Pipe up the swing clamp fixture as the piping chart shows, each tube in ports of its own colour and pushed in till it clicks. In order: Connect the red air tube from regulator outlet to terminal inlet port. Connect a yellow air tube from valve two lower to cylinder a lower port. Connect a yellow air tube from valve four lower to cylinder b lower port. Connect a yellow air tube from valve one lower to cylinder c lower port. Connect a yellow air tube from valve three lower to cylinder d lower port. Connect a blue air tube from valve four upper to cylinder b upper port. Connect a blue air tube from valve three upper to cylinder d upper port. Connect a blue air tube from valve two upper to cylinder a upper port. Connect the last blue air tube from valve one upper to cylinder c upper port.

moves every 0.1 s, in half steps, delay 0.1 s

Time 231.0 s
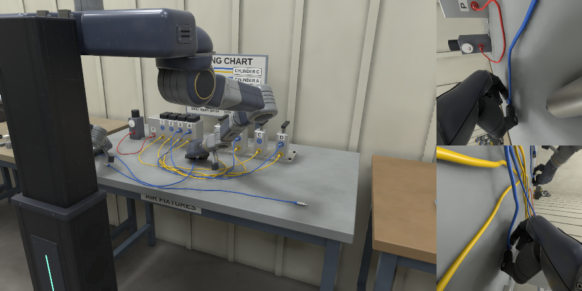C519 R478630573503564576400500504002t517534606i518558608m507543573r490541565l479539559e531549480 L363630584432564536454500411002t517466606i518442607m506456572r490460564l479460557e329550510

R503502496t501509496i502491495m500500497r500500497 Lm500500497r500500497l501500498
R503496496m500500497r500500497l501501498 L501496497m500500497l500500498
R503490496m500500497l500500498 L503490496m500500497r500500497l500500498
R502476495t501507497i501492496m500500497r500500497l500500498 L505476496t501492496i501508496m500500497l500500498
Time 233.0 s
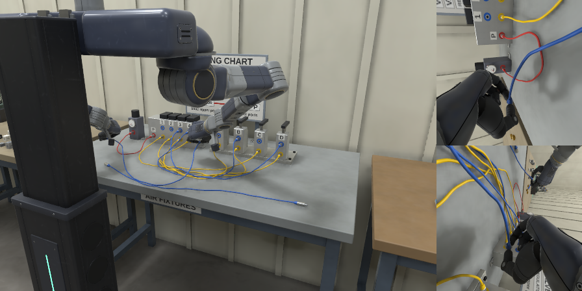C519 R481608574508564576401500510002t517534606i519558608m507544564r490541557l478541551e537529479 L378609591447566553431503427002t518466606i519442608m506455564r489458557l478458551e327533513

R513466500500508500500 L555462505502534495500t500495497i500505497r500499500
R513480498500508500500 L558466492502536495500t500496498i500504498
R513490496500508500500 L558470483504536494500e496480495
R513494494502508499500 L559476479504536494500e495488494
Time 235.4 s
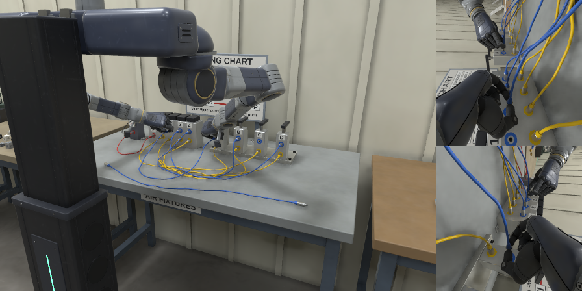C519 R497610586529564571407500538002t517534606i519558608m507544564r490541557l478541551e535534481 L442610611546563563412521542002t518466606i519442608m506455564r490457557l478458551e357552532

L499498498
hold
L501498497
hold
R502498499 L501498497499500503500
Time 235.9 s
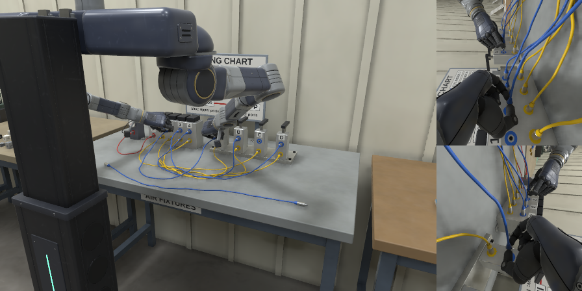C519 R497610586529564571407500538002t517534606i519558608m507544564r490541557l478541551e535534481 L442610611545563563412521542002t518466606i519442608m506455564r490457557l478458552e357552532

R504500503 L501500497
R503500505 L503498501498500501500
R503498505 L504498503
R504498505 L504498505
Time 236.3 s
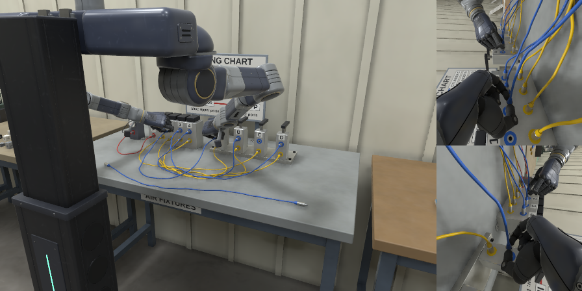C519 R498610587529564571407500538002t517534606i519558608m507544564r490541557l478541551e534534482 L442610612545564563412521542002t518466606i519442608m506455564r490457557l478458552e358552533

R504498505 L504498503
L503496501
Rt501504498r500501500
hold
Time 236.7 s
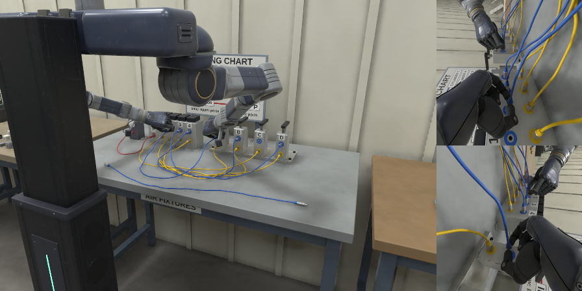C519 R498610588529564571408500538002t517534606i519558608m507544564r490541557l478541551e533534482 L442610612545564563412521542002t518466606i519442608m506455564r490457557l478458552e359552534

Lt500495497i501505497r500500499
Lt500494497i501506497m500500499
Lt500493496i501507496l500500499
Rt501507497i501493497 Lt501487493i502512493m500500501l500501500
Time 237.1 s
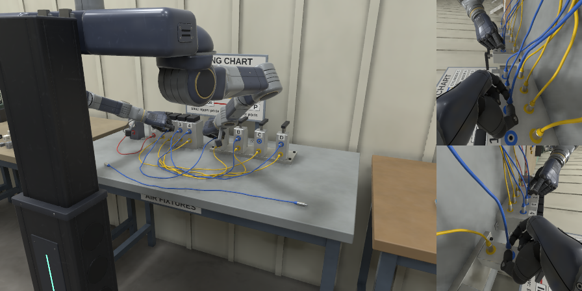C519 R498610588529564571407500538002t518534606i519558608m507544564r490542557l478541551e533534482 L443610613545564563412521542002t518466606i519443608m506455563r490457556l478458551e359552534

R504498498t501510495i501491495 L500500500t502481488i504518488m500500501
R504498500m500501499r500501499 L502500504t502479487i504519487l500500501
R508500503t501511495i502490495 L503498505t502478487m500500499l500499500
R510500506 L502498508i504520487
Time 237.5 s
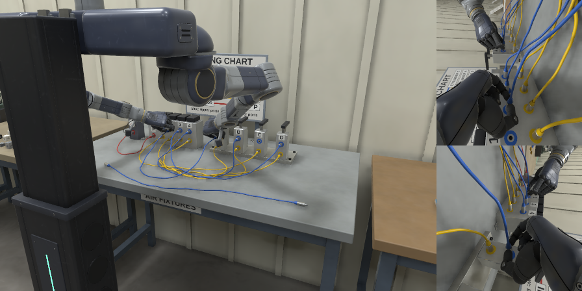C519 R498610588529564571407500538002t518534606i518557608m507545563r490543557l478541551e533534483 L443610613545564563412521542002t519466606i519443608m506455564r490457556l478459552e360552534

R512500507t501513494i502488494 L503500512
R513500509t502515492i503486492 L504500513
Rt502517491i504485491
Rt501509496i502492496 Lt500488494i501511494
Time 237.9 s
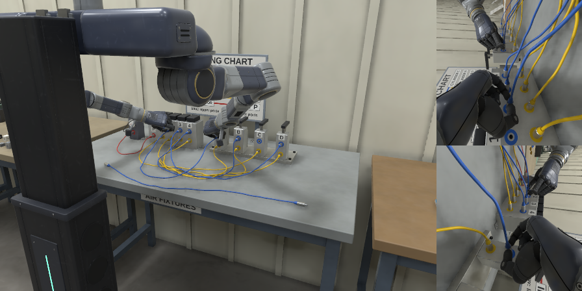C519 R499610589528564571407500537002t518534606i518558608m507545563r490543556l478541551e532534483 L443610614545564562412521543002t519466606i519443608m506455563r490457556l478458551e361552535

Rt499500500i500499500 Lt499500500i500501500
R508500503t500498500i500501500 L503500505t500502500i501499500
R504500500t499496501i499503500 L501500502t500503501i501497500
R499500494t500496501 L499500494t500503501i500497500
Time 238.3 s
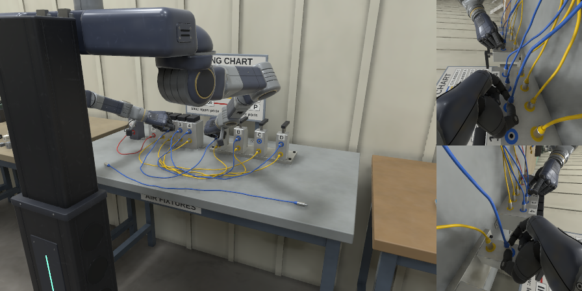C519 R500610590529564571407500538004t518534606i518559608m507545563r490543556l478541551e532534483 L443610615545564563412521542004t519467607i519442608m506455563r490457556l478458551e362552535

R495498489t500499500 L497498488t500502500
R492498479500502500500t500499499i500503499 L492498479i499496500m500501503r500501502l500500501
R490500465500506500500i500503500m500499504r500500503l500499503 L485500468502496499500t499501499m500500506r500501504l501502505
R491500467m500498507r500498506 L485502469m500500506l501501503
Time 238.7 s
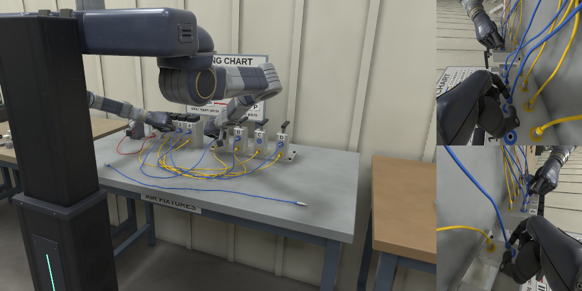C519 R499610587530564570408500539008t518531606i518562608m507545563r490543556l478541551e535535481 L442610612545564563411521542008t519470607i518438608m506456565r490458557l478458552e357552532

R494500483500502500500m500498508r500499504 L493500481502498499500m500500506r500501506l501502505
Rm500500506r500497504l501498503 Lt499500500m500501505l501501504
Rm500500504r500498504l501498503 Lm500501504r500501505
Rl501499503 Lr500500502l500500502
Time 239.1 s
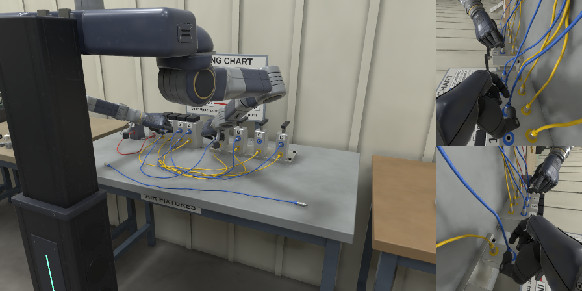C519 R498611584531564570409500541008t518530606i518564608m507543572r490540562l479539556e536535479 L440611609544563564411521540009t518470606i518436608m506456572r490459564l479461558e354553531

Lr500500502
R500496496r500501501l500500502
R500496496r500501501 L498496496
hold
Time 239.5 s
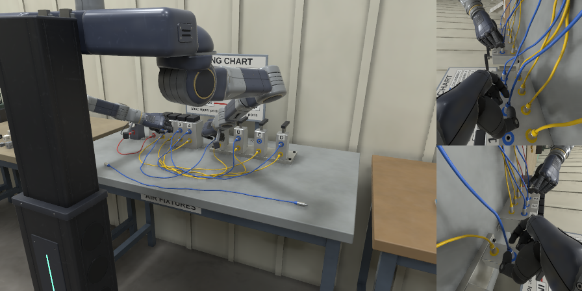C519 R498610584531564570409500541008t518530606i518564608m507543574r490540565l479539558e536535479 L440611609544563564411521540009t517470606i518436608m506457574r490460566l478461559e354553531

hold
hold
R492500493t499505501i500495500 L503498488t500495500i500505500
R488500488 L504498480
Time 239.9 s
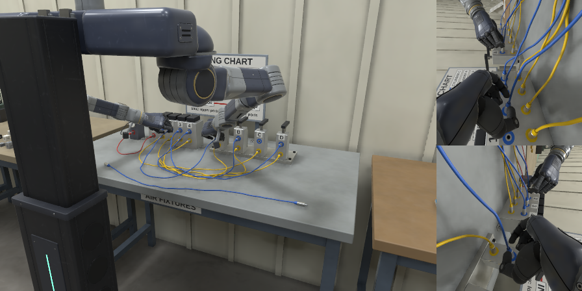C519 R497611584531564570409500541007t518531606i518563608m507543574r490540566l479539559e536535479 L440611609544563564411521540007t517469606i518437608m506457574r490460566l478461559e353553531

R490498489t500504500i501495500 L501498484i500505500
R497498495i501494500 Lt500498500i501505500
Rt500501500 Li501505500
Rt500502500i500495500 L503498501t500498500i501505500
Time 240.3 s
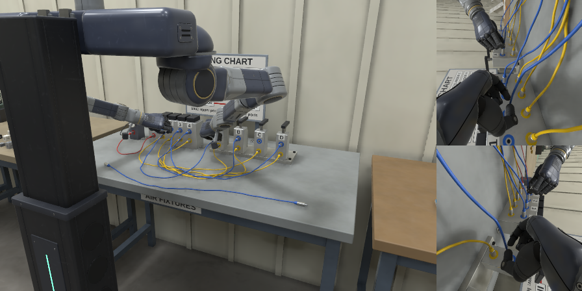C519 R496611583531564570409500541000t518536606i519555608m507543574r490540566l479539559e536536479 L440611607544563564411521540000t517465606i519444608m506457574r490460566l478461559e352553530

R504498503t500502500i501495499 L504498503t500498500i500505500
R505498506t500503500i501495499 L503496507t500497500i500505499
R506496508t500503500i501495498 L504494509t500497500i501505499
R509494509t500499500i500498499 L503494512t500497500i501505498
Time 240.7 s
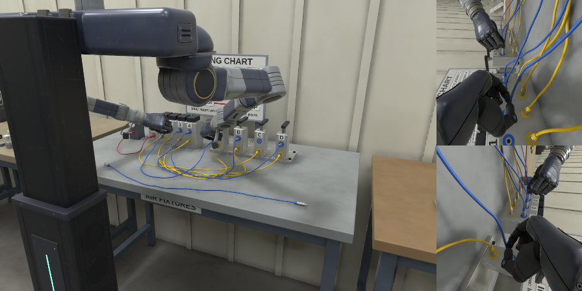C519 R496610584531564570409500540000t518537606i520551608m507543574r490540566l479539559e535535480 L441610608544563564411521540000t518463606i519448608m506457574r490460566l478461559e354553531

R512494512t500507496i501492495m500500499r500500499l500501499 L505494515t500497498i501504497r500500499
R513496514t501515491i503486489m500500497r500500497l501501498 L506496517t500489494i502511492m500500498r500500497l501500498
R516498515t502521487i504481485l501500497 L504498518t502481488i504518486m500500497
R518500516m500500497r500500497l501500497 L504500518t502480488i504519486m500500497r500500497l501500497
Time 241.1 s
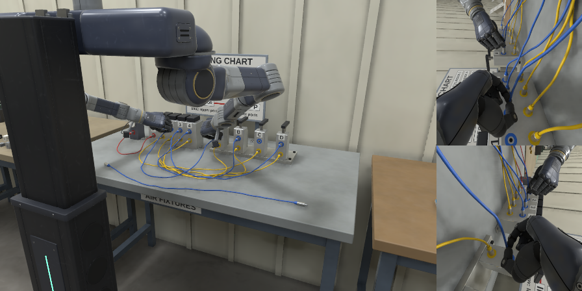C519 R496610584530565570408500540000t519538605i520550607m507543571r490540563l479539557e534534481 L441609609544563564411521541000t519462604i520449607m507457572r490460564l479461558e356553532

R517500516m500500497r500500497 L506500517501498502500m500500497r500500497
R515498517m500500497l500500498 L508500516m500500497r500500497l501500498
R517498516m500500497r500500497l500500498 L507500519m500500497r500500497l500500498
R519498517m500500497l500500498 Lm500500497r500500497l500500498
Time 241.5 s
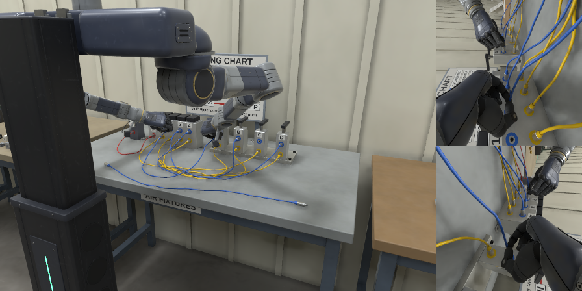C519 R497609586530565570408500540000t519538605i519550607m507543568r491540560l479539554e534534482 L442609610544563564411521541000t519462604i520449606m507457568r490460561l479461555e357552532

Rm500500497r499500497l500501498 L502498514i504518487m500500497l500500498
Rm500500497 Lm500500497r500499497l500499498
Rm500501498r500501498l500501499 Lm500500497l500499498
Rm500501498l500501499 Lm500499498
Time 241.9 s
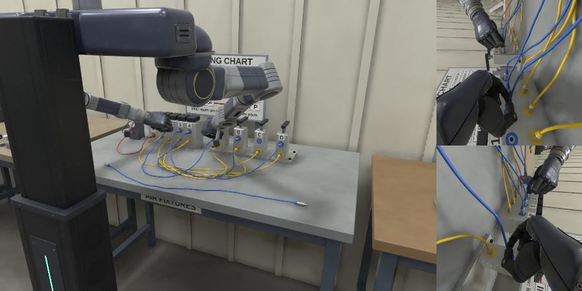C519 R497609586530565570408500540000t519538605i519550607m507544564r490541557l479540552e533534482 L442609610544563564411521541000t519462604i520449606m507456564r490459557l479460552e357552533

Ri504482486r500501499 Lt502481489r500499499
R514500511t501513492i503489491m500500502r500500501l500500501 Lt500487493i502511492m500500502r500500501l500500501
R512500507t500500498i500504498m500500505r500500504l501499505 L502498510t499500500i499496499m500500504r500501504l501501505
R509498505t499492501i498514501m499499509r500499508l500499504 L503498505t499508503i498486501m500501509r500501508l500501504
R504494500t499489503i498515502l501498504 L500494500t498511503i497485502m499500509
R494488487t498489503i498512502m500500505l500498503 L497486488t498511503i498487502l500500502
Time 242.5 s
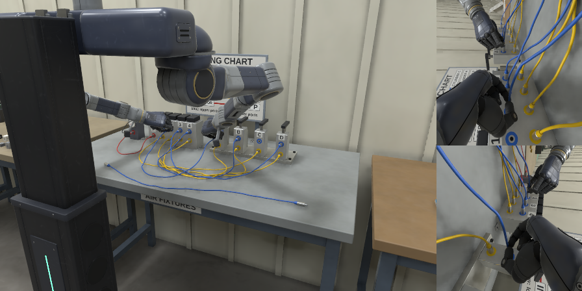C519 R498609586531564570409500541002t518534605i518559607m506543570r490540563l479540556e534533481 L442609611544563564411521540000t520464604i518440607m507457570r491460563l479461556e356552532

R492478475500502500500t499496501i499504500r500500502 L491476482500498500500t497511503i500496500m500500502r500500502
R499470461500508500500m500500502l500500502 L485470469500494500500t499503501l500500502
R507468450501514502500 L477468465499488498500t500499500i500502500l500500502
R518474440499520503500 L471474458499482498500
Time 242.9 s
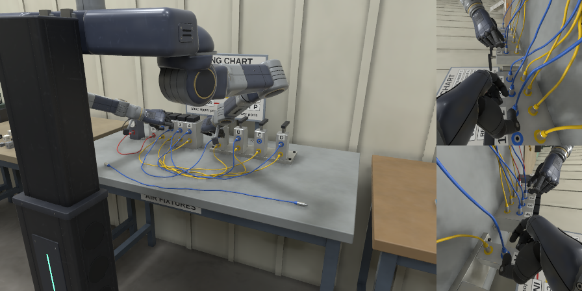C519 R497605581534565568410500544012t517528607i517567608m506543574r490540566l479538559e540531476 L439605607541563566409521537014t517474607i518433607m506457574r491460566l478461558e347548528

R530484433497526504500l500501501 L469482457498476496500
R537490429498532505500 L467490454498470496500
R542496425498536505500 L467496454496468497500
R548500420498536505500 L466498456496470497500
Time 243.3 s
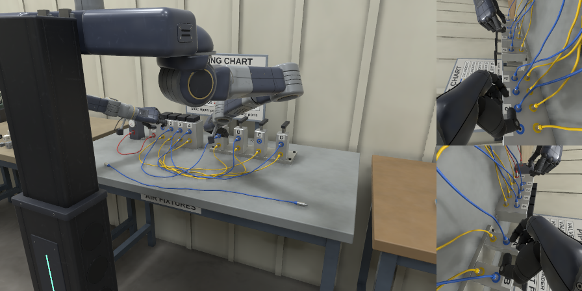C519 R504602566545567559422498562012t517528607i517567608m506543574r490540566l478539560e548535463 L431601598529563572404523518012t517472606i517434608m506457574r491460566l478461559e335546519

R553502420498534505500 L462502458497470499500
R560504421497532504500 L463504460497472499500
R565506423497530504500e521518428 L462506463496474502500
R567510422497530504500e519514424 L463508464496474502500
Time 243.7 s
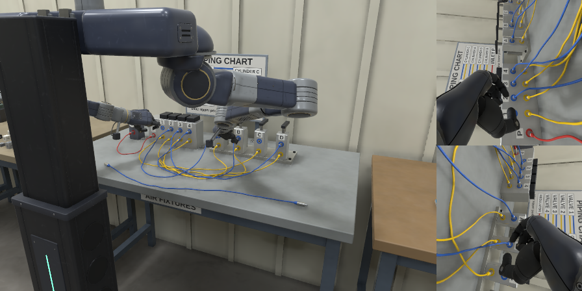C519 R517602548556569545440496580012t517528607i517567608m506543574r490540566l478539560e554542446 L423602589513565575403525496012t517472606i517434608m506457574r491460566l478461559e328546511

R570510420497530504500e514512422 L464510466496474502500
R570510420497530504500e510508422 L464510466496474502500
R569510421499530503500e503510423 L461510465495474503500
R566512420498532505500e500508425 L461512465495472503500
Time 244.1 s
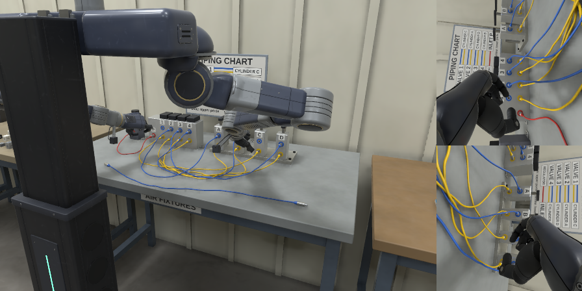C519 R532604530562572531460495591012t517528607i517567608m506543574r490540566l478539560e556544428 L414605582497567574406523476012t517472606i517434608m506457574r491460566l478461559e324548504

R565514418498532505500e495506425 L460514463493472503500
R565516418497534504500 L461516461491472504500
R562516417497534504500 L461516461491472504500
R560516416498534505500 L461516459491472504500
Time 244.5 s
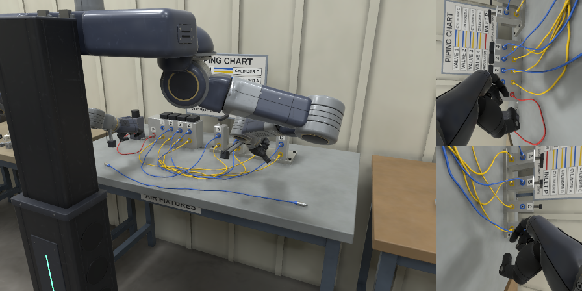C519 R547608511565574514484495599012t517528607i517567608m506543574r490540566l478539560e554546411 L404608574481571568413519455012t517472606i517434608m506457574r491460566l478461559e322551498

R560516416498534505500e481500438 L461516459489470505500
R553516420496534506500 L462516458489470505500
R547516422495536504500 L464518457488470503500
R535518426497536504500 L464518457487470504500
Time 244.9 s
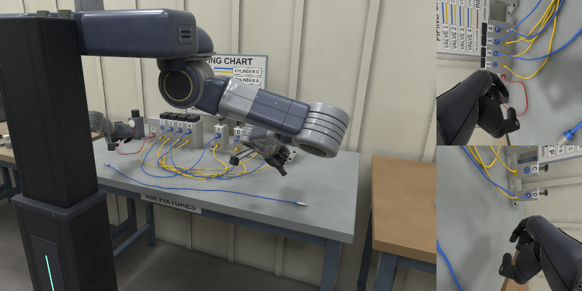C519 R559612493563577496510497599012t517528607i517567608m506543574r490540566l478539560e549547397 L395612564465575556424512436012t517472606i517434608m506457574r491460566l478461559e322555493

R526518430498536505500 L468516456485470505500
R520516440498532505500 L471514458487474504500
R513514449497528504500 L476512463490478502500
R507510463498520501500 L483508473492482502500
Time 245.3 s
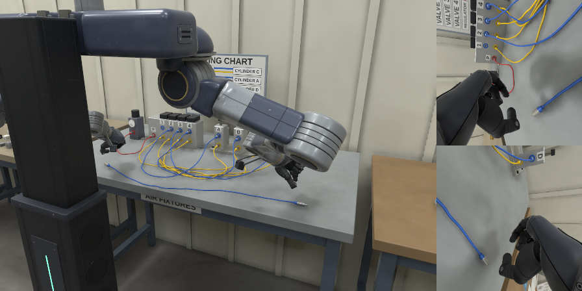C519 R565616478557580480535499594012t517528607i517567608m506543574r490540566l478539560e545550390 L388616555453579539439503421012t517472606i517434608m506457574r491460566l478461559e323559490

R504506476498514501500 L488504484494488501500e504504503
R501502488
hold
R499498498 L499500498
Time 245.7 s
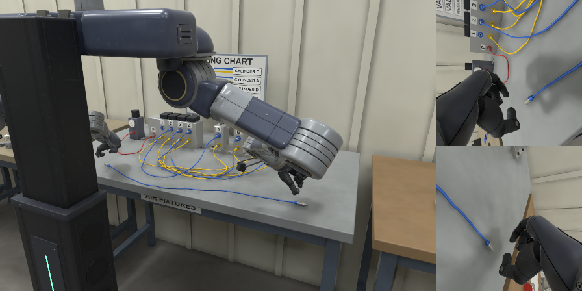C519 R566617474554580474543500590012t517528607i517567608m506543574r490540566l478539560e544552389 L386617552450580533445500417012t517472606i517434608m506457574r491460566l478461559e323559490

hold
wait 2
R498500501 L498500501
L498502501
R500500500
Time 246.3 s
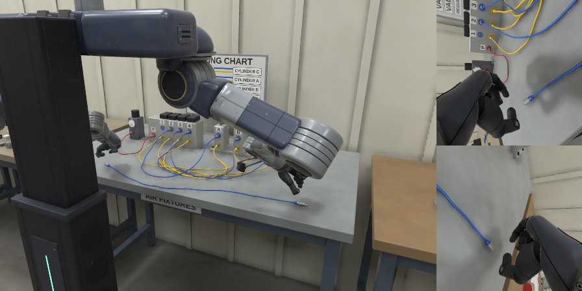C519 R565617474555580474542500591012t517528607i517567608m506543574r490540566l478539560e544552390 L386617552450580533445500417012t517472606i517434608m506457574r491460566l478461559e323559490

hold
hold
R499508498498498496500e503500507 L498506501504504503500
R500516500496496491500 L498516501506510508500
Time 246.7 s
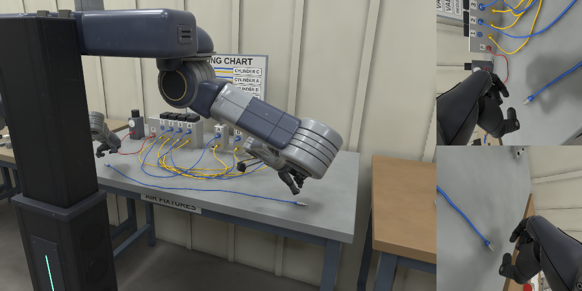C519 R566618474556579474542501591012t517528607i517567608m506543574r490540566l478539560e544552390 L386618552449579534444500417012t517472606i517434608m506457574r491460566l478461559e323559490

R502526499495494485500 L496526502510514513500
R504534498493494481500 L496534502514518515500
R502536499493494481500 L496536500512518516500
R499534498494494483500 L497534499511514515500
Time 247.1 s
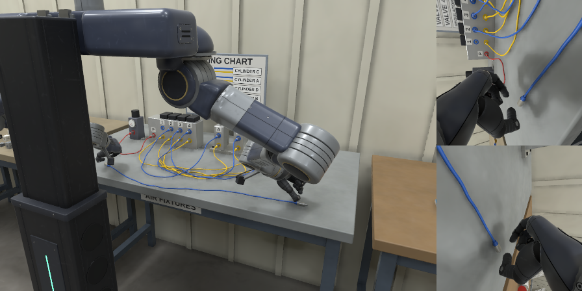C519 R567624474566570473538500593012t517528607i517567608m506543574r490540566l478539560e543557393 L385624553446570547434500425012t517472606i517434608m506457574r491460566l478461559e324560490

R499530498496496487500 L500530500509506509500
R499522498497500493500 L502524499507502506500
R499514498498500496500 L499514498
R499508498 L499508498
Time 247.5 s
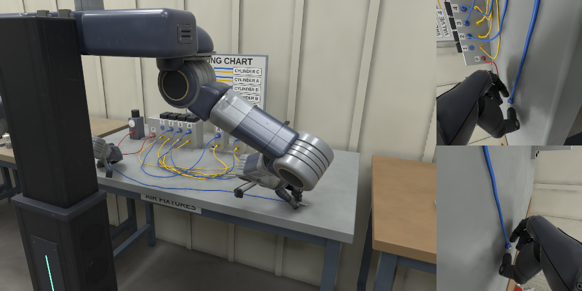C519 R567629474571564472536500593012t517528607i517567608m506543574r490540566l478539560e542561396 L385629554444564552432500427012t517472606i517434608m506457574r491460566l478461559e326563491

R499504498
hold
Rt501504500i500496500 Lt501497500i501504500
Ri501495500 Lt501496500i501505500
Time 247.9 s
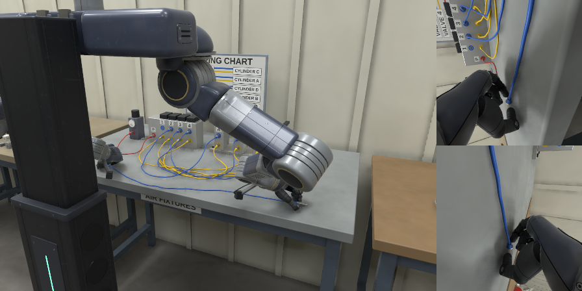C519 R567630474571564472536500593011t516529606i517566608m506543574r490540566l478539560e542561396 L385630554444564552432500427011t517472606i517435608m506457574r491460566l478461559e326564491

Rt501504500
Ri501495500 Lt500497500i500505500
Ri500495500 L496502497i500505500
Rt500502500i500495500 Lt500498500i500505500
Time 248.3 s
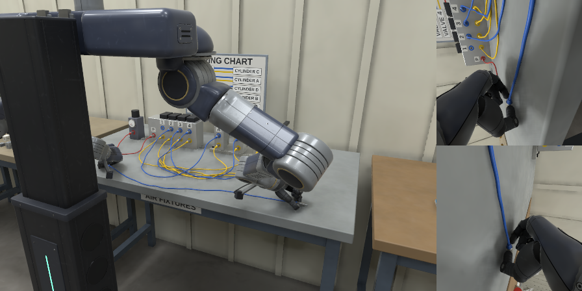C519 R567630474571564472536500593005t517532606i518561608m506543574r490540566l478539560e542561396 L385630554444564552432501427004t517467606i518440608m506457574r491460566l478461559e326564491

Rt500503500i500495500 Lt501498500i501505500
Ri501495500 Lt500499500i500501500
Rt501500499i501498499 Lt501498498i501503498
Rt501503497i501496497m500500498r500500498l501500498 Lt501495497i501506496m500500497r500500497l501500498
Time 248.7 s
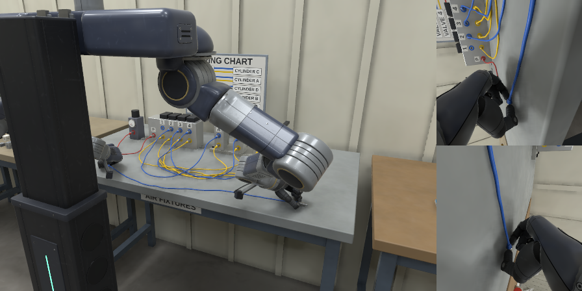C519 R567630474572564473536500593002t517534607i518559608m506543574r490540566l478539560e542561396 L385630554444564552432501427002t517466606i518441608m507457574r491460566l478461559e326564491

Rt501507496i501492495m500500497r500500497 Lt501492496i502509495
Rt501508496m500500497l501500497 Lt501493497m500500497l501500497
Rt501509496i502491496m500500497r500500497 Lt501492497i502509496m500500497r500500497
R499498498m500500497r500500497l500500497 L499498498m500500497l500500498
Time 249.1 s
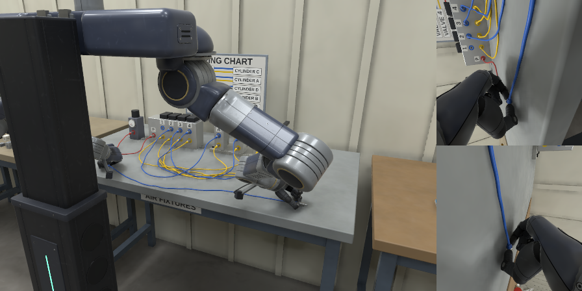C519 R567630474571564472536500593002t517534606i518558607m506543571r490540563l479539557e542561396 L385630554444564552432501427001t518466606i519442607m507457570r491460562l479461556e326563490

R497490499m500500497r500500497 L499490498m500500497r499500497l500500498
R495478498m500500497r500500497l500500498 L502478495
R493466499t501506497i500494497m500500497r500500497l500501498 L503466492t500494497i500507496m500500497r500500497l500499498
R492462502t501503498i500496498m500500497l500501498 L505464491t500497499i500505498m500500497l500499498
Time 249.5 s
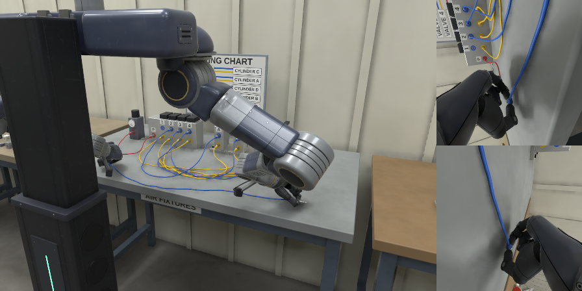C519 R566626474571564472536500593002t517534606i519558608m506543567r491540559l479540554e543559395 L386625553444564552432500427001t518466606i519442608m507457567r490460559l479460554e325562491

R490468502m500500497r499501498l500501498 L506468493r500499498
R494482501m500501498 L503482496m500499498l500499499
Rr500502499l500501499 Lr500498499l500499499
hold
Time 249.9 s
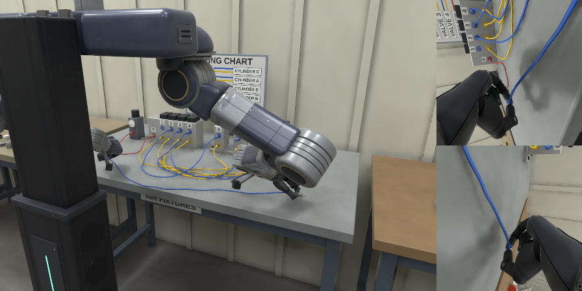C519 R565621475571564472536500593002t518534606i519558608m506544564r490541557l478541552e543558395 L386621552444564552432500427002t517466606i519443608m507456564r490459557l478459552e324561491

hold
R499492507502496499500 L504492505500502500500
R498484519502492499500e511488510 L509484514499506498500
R497476535503486496500e517484516 L516476528501512497500
R497468550504478494500 L522468542501518497500
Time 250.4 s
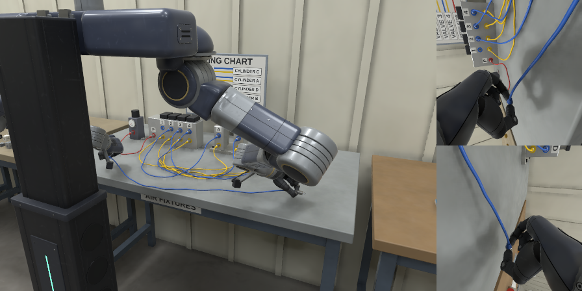C519 R565619478573564476532499595002t518534606i519558608m506544564r490542557l478541552e545556397 L388619555446565554430501429002t517466606i519443608m507456563r490458557l478459552e324559493

R497458563506472490500 L528460555500524496500
R495454573508468489500 L533454560502528495500
R491454575506466490500 L535454559502528495500t501495498i501505497r499499499
R486456573507464492500t500504498r499501500 L533456555502528495500t501494497i501506496m500499500
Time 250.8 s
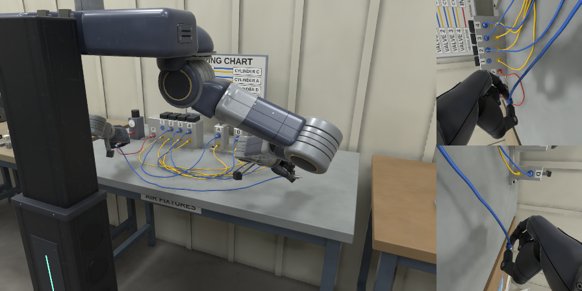C519 R565610494580560495511493599002t518534606i519558608m506544564r490542557l478541552e550552402 L395610567459566563418503443002t517466606i519443608m507456563r490458557l478459552e323549502

R477462568508464494500t500505498i501495497r499501499e519468526 L532460549502530495500t501493497i501507496e498440534
R468466564506464495500t500506498i501494497m500501499e517470527 L531464541502530495500t500492496i501508496e500442529
R462468560505464496500t500505498i501495497l500500499 L528470535501530493500t501491495i502509495m500500499
R459472557505462497500t500504498i500496498 L525474534501530493500t501492496i502508496
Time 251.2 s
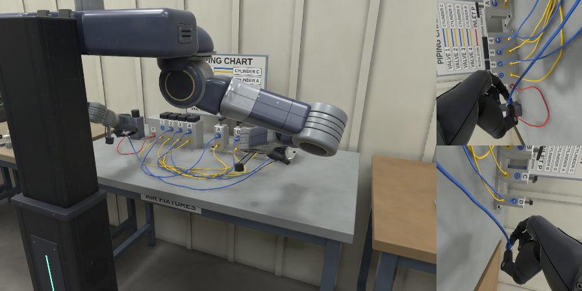C519 R559602510581556520483489598002t518534606i519558608m506545563r490543556l478542552e554545408 L403602578476566571408507462002t518466606i518443608m507455563r490457556l478459551e324536508

R457478558504462498500 L527478534502530495500t501491496i502509495
R460482561502464499500i501496498 L527482534502530495500t501492496i501508495l500499499
R464492564500464500500 L529490537502530495500t500493497i500507496
R469500566498464501500i501495498 L531498541502530495500t500494497i500506496
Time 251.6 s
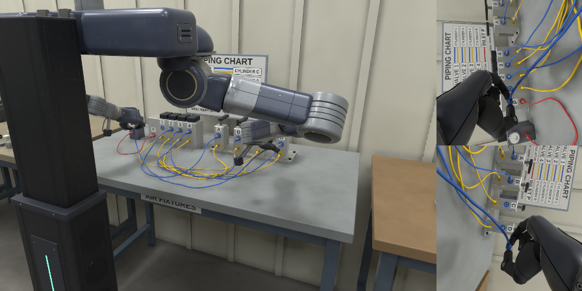C519 R550598525573554542457488589003t517534606i519558608m506545563r490543556l478541551e556541415 L410598586495566575402511484002t518466606i519443608m507455562r490457556l478458551e326531512

R473506568496464502500t501505497i501494497 L530506544502530495500t501495498i501505497
R476508571496462500500t501506497 L530510545501530493500t500496498
R477512568494462501500t500507497i501493496 L530514544501530493500t500495498i501506497
R479514563492464502500t500508496i501492495 L529516542502530495500t500496498i500504497
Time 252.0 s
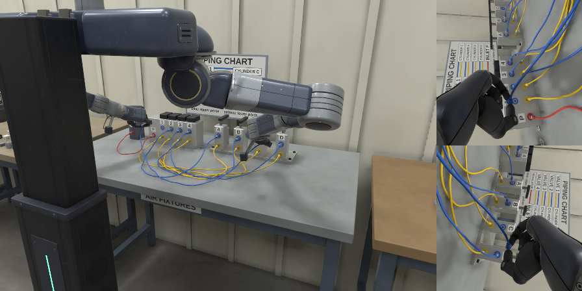C519 R544600541558556559434491574003t518534606i519558608m506545563r490543556l478541551e557538427 L418600597515566574401515507002t518466606i519443608m507455562r490457556l478458551e331536518

R482518555491466500500t501509496i502491495 L527518538502528495500
R486520549491466500500t501510496i502490495 L523518534502528495500m500500501l501501501
R490522545491466500500 L519522531500528496500
R495524540490468498500 L518524529500526496500i501505498
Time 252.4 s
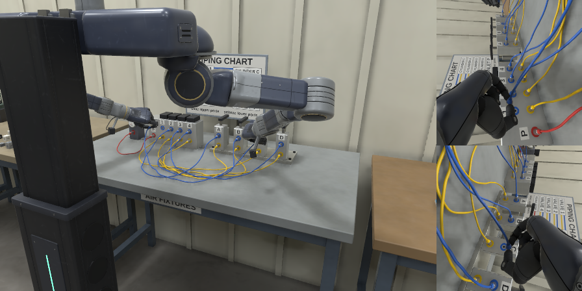C519 R540604554542561568417496555002t517534606i519558608m506545563r490543556l478541551e556538439 L424604605533564569406518528002t518466606i518442608m507455563r490457556l478458551e341543525

R500522538492474497500t501508496i501492495 L518522529501520497500
R505518538493480499500t501505497i501494497 L517518532501514497500
R507512532496488500500t500504498i501495498 L516510530501508497500
R508506525i501495497 L514506524502504499500
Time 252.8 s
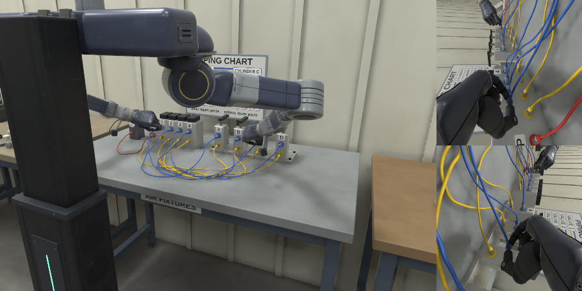C519 R540609563530564570408500539003t518534607i518557608m506545563r490543556l478541551e553541450 L429609612544563564411521541002t518466606i518442608m507455563r490457556l478459551e352548532

R506502517 L508502516
R504500509m500499501l501500501 L504498509
R504498503 L502496504500500500500
hold
